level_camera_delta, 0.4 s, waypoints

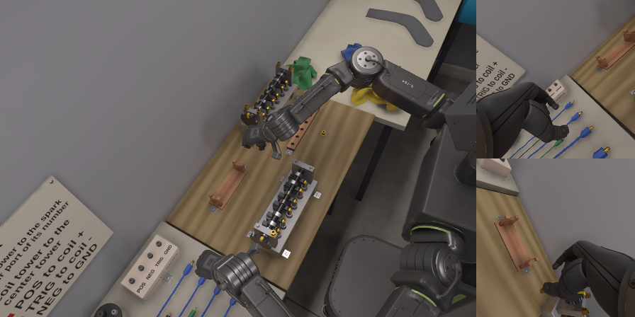R -40 933 658, 4 97 24, -97 -1 23, 16, tips 13 19 105, 13 59 105, 5 37 62, -8 34 55, -18 33 49. L -148 898 256, 0 100 1, 84 1 -54, 20, tips 13 -17 104, 13 -62 105, 6 -36 62, -9 -34 56, -18 -33 50. Base. Camera 1108, -8 83 55, 99 10 0

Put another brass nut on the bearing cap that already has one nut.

R480616632531515489500t500500500i500501500m499500499r500500500l500500500 L500500500500500500501t500501500i500500500m500499500r500500500l500500500 B500500500
